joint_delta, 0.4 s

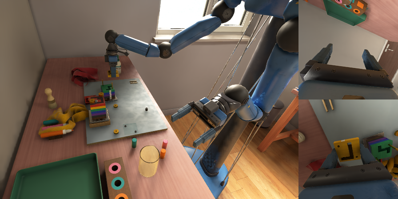R joints 10 45 62 0 -107 -12, 666 -324 124, 0 0 -100, -2 100 0, 67. L joints 17 -15 144 0 -57 8, 488 341 266, 91 28 -31, -34 93 -13, 94. Torso joints 805. Base. Camera 715 651 626, -25 -77 -59, -97 24 9

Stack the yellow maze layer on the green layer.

R465523492505484810490 L500500500500500499500 B500500500
